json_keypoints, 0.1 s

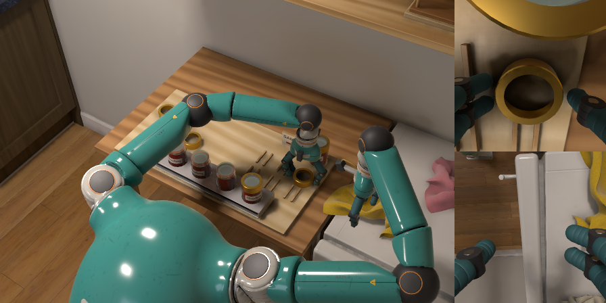R 379 -336 213, 0 0 -100, 100 0 0, 63, tips 0 -41 146, 12 40 146, -12 40 147. L 539 -99 35, 0 0 -100, 1 -100 0, 67, tips 0 43 146, 12 -42 146, -12 -41 147. Base. Camera -513 -597 1383, 55 40 -73, 56 -83 -4
{"right": {"points": [379.0, -336.3, 332.6, 337.1, -336.0, 212.7, 420.3, -336.3, 212.5], "thumb": [0.0, -40.7, 145.8], "index": [11.5, 39.6, 146.4], "middle": [-11.5, 39.5, 146.5]}, "left": {"points": [539.5, -98.5, 155.0, 539.8, -142.1, 35.1, 538.6, -55.1, 34.9], "thumb": [0.0, 42.6, 145.7], "index": [11.5, -41.6, 146.5], "middle": [-11.5, -41.4, 146.7]}, "base": [0.0, 0.0, 0.000]}

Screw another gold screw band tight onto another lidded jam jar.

{"right": {"points": [379.1, -336.3, 332.4, 337.0, -335.9, 212.6, 420.5, -336.2, 212.3], "thumb": [0.0, -41.0, 145.8], "index": [11.5, 39.5, 146.4], "middle": [-11.5, 39.9, 146.6]}, "left": {"points": [539.2, -98.7, 153.1, 539.7, -142.8, 33.2, 538.5, -55.3, 33.0], "thumb": [0.0, 42.6, 145.8], "index": [11.5, -41.3, 146.5], "middle": [-11.5, -42.0, 146.6]}, "base": [0.1, 0.1, 0.000]}
